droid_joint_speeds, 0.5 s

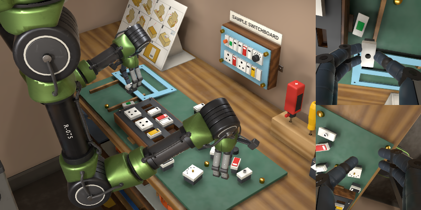R joints 22 -3 120 32 -91 134, 459 -311 165, 0 0 -100, -84 -54 0, 33, tips 0 -26 145, 12 24 147, -12 24 146. L joints -1 8 98 -42 -106 -96, 505 288 110, 1 1 -100, -10 99 0, 17, tips 0 17 145, 12 -17 146, -12 -17 147. Torso joints 739. Base. Camera -122 -948 1006, 42 69 -59, 84 -55 -6

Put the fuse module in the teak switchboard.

[0.00, 0.00, 0.00, 0.00, 0.00, 0.00, 0.74, 0.000, 0.000, 0.000, 0.000, 0.000, 0.000, 0.000, 0.000, 0.000, -0.32, 0.05, -0.06, 0.00, -0.11, 0.15, 0.98, 0.000, 0.000, 0.000, 0.000, 0.000, 0.000, 0.000, 0.000, 0.000, 0.000, 0.000, 0.000, 0.000]
